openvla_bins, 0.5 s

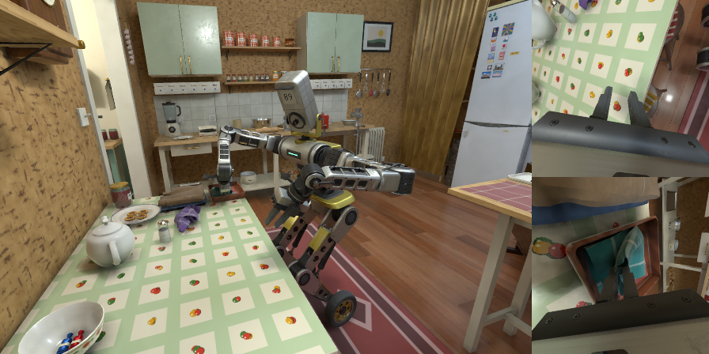R -227 72 1335, -18 50 85, -25 -85 45, 10. L 23 148 827, -55 72 43, 82 34 47, 29. Base. Camera 1268, -4 -95 -31

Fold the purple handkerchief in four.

126 124 130 128 128 128 42 128 128 128 128 128 128 67 128 128 128
